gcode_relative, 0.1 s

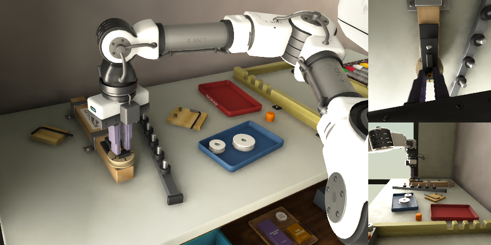R 663 166 82, 1 0 -100, 22 -98 0, 14. Camera 110 376 505, 71 -47 -52, -51 -86 6

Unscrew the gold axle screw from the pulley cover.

G91 G1 X5.7 Y-0.5 Z-0.3 A0.0 B0.0 C-2.5 S14.3
